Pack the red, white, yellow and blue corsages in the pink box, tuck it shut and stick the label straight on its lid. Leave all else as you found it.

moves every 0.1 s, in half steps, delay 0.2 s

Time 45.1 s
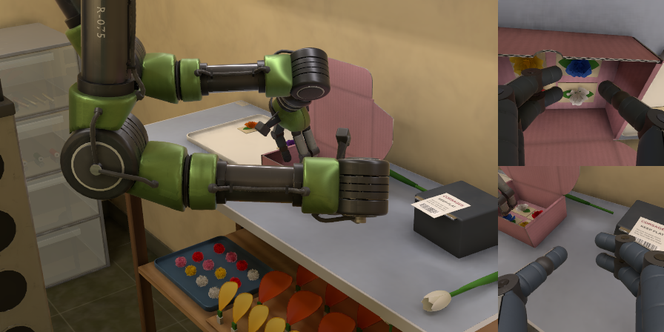C523 R540626529540540583591491460025t500479645i512521646m488521646e448587479 L517641596509598520442489581034t500525645i512474647m488475647e437581569

R516492533499498502500i500501500m500501500 L472460521464458459500t500495499i500504499m500504499
R518490533499498502500 L471462525461456458500t500499500i500502500m500502500
R518490533500498502500 L472464527461456458500t500496499i500504499m500504499
R516490533500498502500 L472464529461456456500t500501500i500500501m500499500
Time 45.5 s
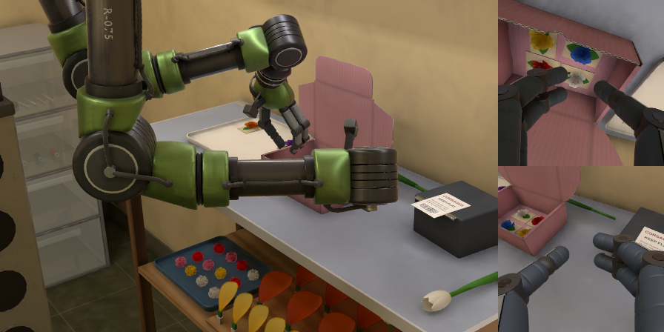C523 R543624535538541583592493461025t500479645i512521646m488521646e452588478 L513633598527596507427516567025t500521645i512479646m488480646e427584571

R516490533500498502500 L475468533461456458500i500499500
R516492533500498502500 L480472536458454463500t500502501
R516492533500498502500 L485476539454452470500i500499500
R518492533500498502500 L489480540451450475500
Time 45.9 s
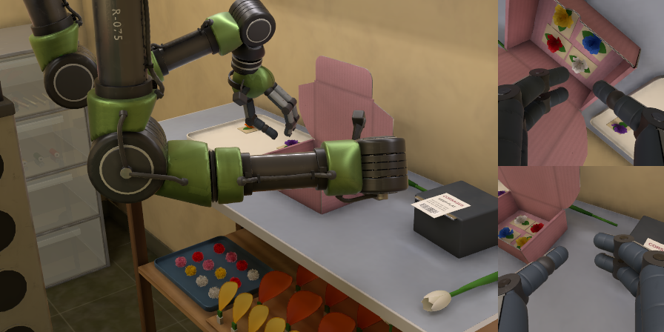C523 R546623540537541583592494462026t500478646i512521646m488521646e456588477 L510627602549587497421546541024t500521645i512480646m488480646e416587572

R518490533500498502500 L491482541447450478500
R518490533500498502500 L493484541444450481500
R518490533500498502500 L494486543442450483500
R516490531499496502500 L497488546441450485500
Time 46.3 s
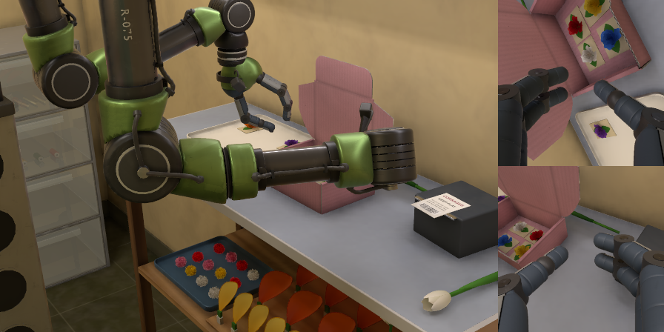C523 R549622545535542584593495463026t500478646i512521646m488521646e461588478 L508624608563577489423563504026t500522646i512479646m488479646e412587574

R518490531 L499488548441450487500
R518492531499498504500 L499490548439450488500
R518492533501498504500 L501490547439450488500
R518490533 L501490549440450490500
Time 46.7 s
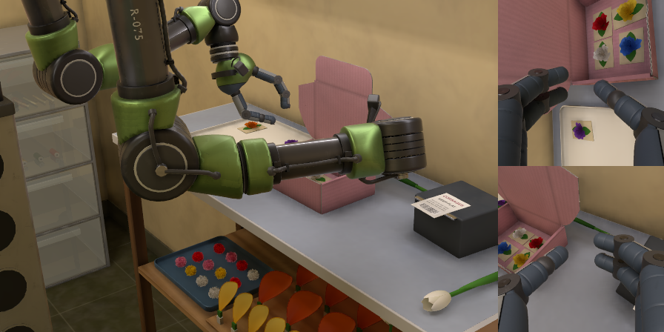C523 R552621551533543584594496465026t500478646i512521646m488521646e466588479 L509622616572567485433564462026t500522646i512479646m488479646e413587578

R516490533500498502500 L501490549438448492500
R516490533500498502500 L501490547438448492500
R518490531500498502500 L501488547440448490500
R518492531500498502500 L501488547441448487500
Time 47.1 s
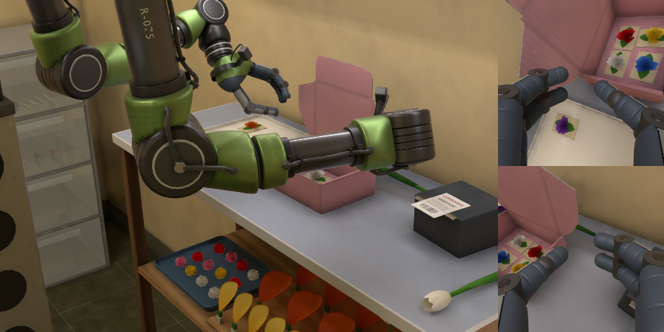C523 R556619556532543584594498466026t500478646i512521646m488521646e471588480 L509620624580558485452547426026t500522646i512479646m488479646e414586582

R518490531500498502500 L501490547441448487500
R518490533500498502500 L501490545441448487500
R516490531500498502500 L500490543446452488500
R511494522 L499492531461464491500
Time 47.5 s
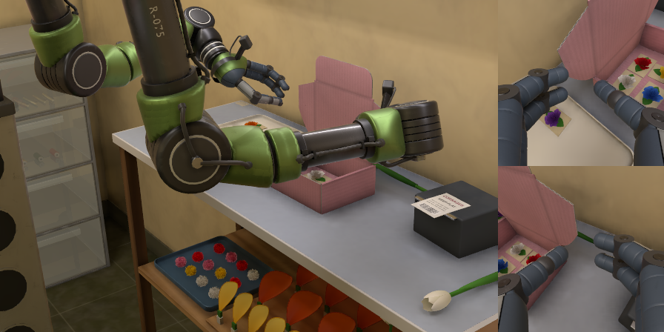C523 R559618561530543585594499467026t500478646i512521646m488521646e475588482 L510618632587549492479521404026t500522646i512479646m488479646e413586584

hold
hold
L498498500498498499500
hold
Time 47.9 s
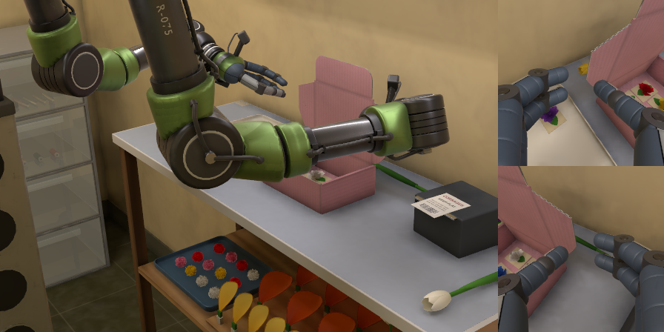C523 R561617565529544585595500467026t500478646i512521646m488521646e479587483 L510617637590544499498500400026t500522646i512479646m488479646e411586584

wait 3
R500498500
hold
hold
R502498524506496499500 L523500494501502494500
R505500548510494498500 L549502488499506488500
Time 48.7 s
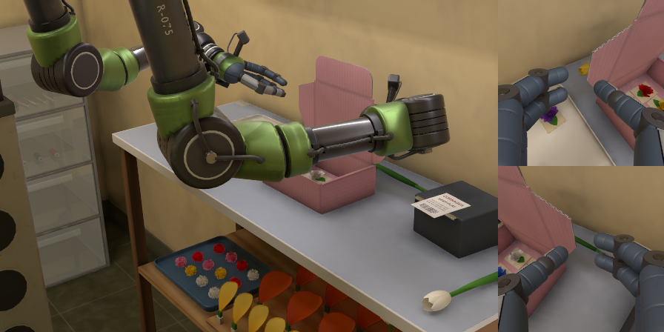C523 R561617565529544585595500467026t500478646i512521646m488521646e480587484 L510617637590544499499500400026t500522646i512479646m488479646e411586584

R499500564512494497500 L561502479501506487500
R490502562509494496500 L557502470500506490500
R478500555 L542498461
R469498542 L531498456
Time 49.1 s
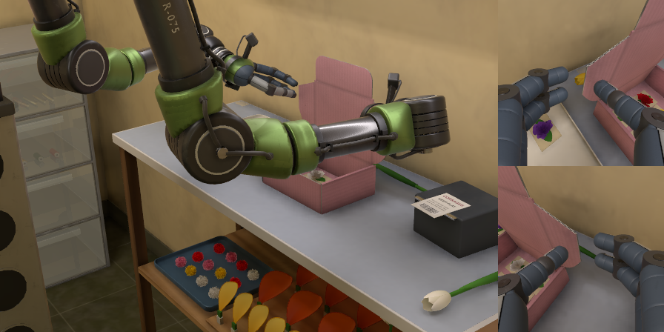C523 R561617572527539588595500470026t500478646i512521646m488521646e483586485 L517618635592539496496500400026t500522646i512479646m488479646e414585586

R472498527 L516498465
L507498480
R493498506 L502498491
Rt500504500i500497500m500497500 Lt500496500i500504500m500503500
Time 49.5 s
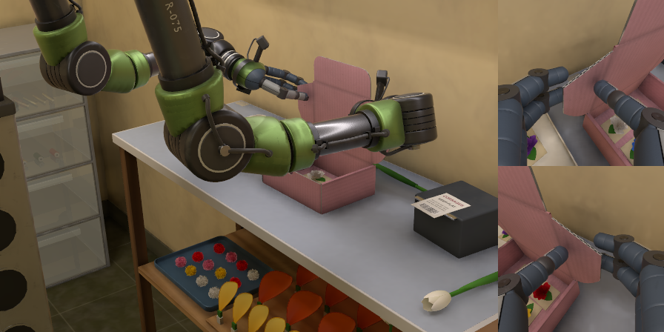C523 R557617579527538589596500471026t500478646i512521646m488521646e482586487 L522618629593538495495500400026t500522646i512479646m488479646e415586585

Rt500505500i500496500m500496500 Lt500495500i500505500m500504500
Rt500505500m500496500 Lt500495500m500504500
Rt500505500i500496500m500496500 Lt500495500i500505500m500504500
Rt500505500i500496500m500496500 Lt500495500i500505500m500504500
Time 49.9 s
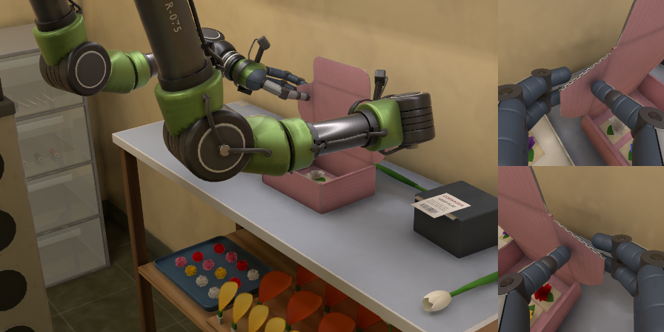C523 R557618580527538589596500471020t500482646i512518646m488519646e482586487 L523618629593538495495500400019t500518646i512483646m488482646e415586585

Rt500505500i500496500m500495500 Lt500495500i500505500m500505500
Rt500501500i500496500m500501500 Lt500500499i500505500m500499500
Rt500499500i500496501 Lt500501500i500505500
Ri500496501 Li500505500
